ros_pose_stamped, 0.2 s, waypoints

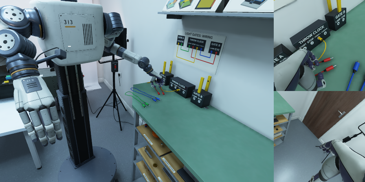R 456 -252 261, 0 0 -100, 100 0 0, 96, tips 15 -12 123, 21 106 124, 4 106 125, -13 107 122, -28 104 102. L 174 550 41, 23 -13 -96, -51 -86 0, 11, tips 17 -29 106, 18 -65 108, 7 -44 74, -10 -40 66, -22 -39 59. Base. Camera 860 -307 546, -65 61 -45, 67 74 5
right_pose: {position: {x: 0.4558, y: -0.2522, z: 0.2614}, orientation: {x: -0.707, y: -0.707, z: 0.000, w: 0.000}}
right_gripper: {position: 0.0960}
right_thumb: {thumb_x: 0.0149, thumb_y: -0.0120, thumb_z: 0.1231}
right_index: {index_x: 0.0211, index_y: 0.1056, index_z: 0.1242}
right_middle: {middle_x: 0.0039, middle_y: 0.1063, middle_z: 0.1253}
right_ring: {ring_x: -0.0126, ring_y: 0.1067, ring_z: 0.1216}
right_little: {little_x: -0.0282, little_y: 0.1044, little_z: 0.1022}
left_pose: {position: {x: 0.1743, y: 0.5502, z: 0.0413}, orientation: {x: 0.956, y: -0.262, z: 0.130, w: 0.034}}
left_gripper: {position: 0.0109}
left_thumb: {thumb_x: 0.0174, thumb_y: -0.0286, thumb_z: 0.1064}
left_index: {index_x: 0.0178, index_y: -0.0651, index_z: 0.1076}
left_middle: {middle_x: 0.0067, middle_y: -0.0440, middle_z: 0.0736}
left_ring: {ring_x: -0.0099, ring_y: -0.0403, ring_z: 0.0659}
left_little: {little_x: -0.0215, little_y: -0.0388, little_z: 0.0592}
base: {forward: 0.0000, left: 0.0000, turn_left: 0.000}

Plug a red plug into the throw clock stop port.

right_pose: {position: {x: 0.4558, y: -0.2520, z: 0.2614}, orientation: {x: -0.707, y: -0.707, z: 0.000, w: 0.000}}
left_pose: {position: {x: 0.1855, y: 0.5435, z: 0.0273}, orientation: {x: 0.955, y: -0.266, z: 0.129, w: 0.035}}
left_thumb: {thumb_x: 0.0168, thumb_y: -0.0294, thumb_z: 0.1067}
left_index: {index_x: 0.0178, index_y: -0.0654, index_z: 0.1075}
left_middle: {middle_x: 0.0067, middle_y: -0.0441, middle_z: 0.0733}
left_ring: {ring_x: -0.0100, ring_y: -0.0404, ring_z: 0.0659}
left_little: {little_x: -0.0209, little_y: -0.0387, little_z: 0.0590}
